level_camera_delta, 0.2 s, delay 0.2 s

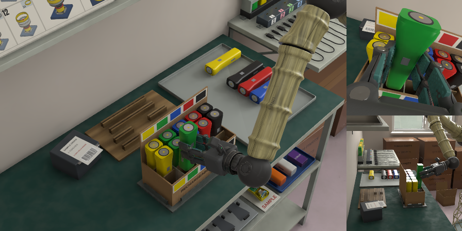R 43 1105 1034, -68 31 67, 70 0 71, 39. Base. Camera 2108, -1 69 72, 100 1 0

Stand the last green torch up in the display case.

R501530500499500498494 B500500500
